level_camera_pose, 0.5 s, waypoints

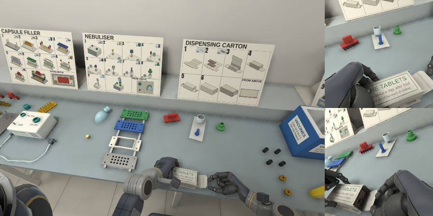R 199 679 178, -87 49 6, 14 11 98, 6, tips 15 31 124, 16 62 125, 6 44 75, -10 40 66, -21 39 60. L 59 676 214, 46 88 -9, -20 0 -98, 34, tips 14 -14 124, 15 -81 125, 6 -45 63, -10 -43 56, -22 -42 51. Base. Camera 1512, 0 76 65, 100 0 0
R550670294413549506514511598006t500500500i500500500m500500500r500500500l500500500 L515669304546588491480500402034t500500500i500500500m500500500r500500500l500500500 B500500500

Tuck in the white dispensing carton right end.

R548669295419558505514511598007i499501500l501501500 L515669303546588491480500402019t502478496i502523496
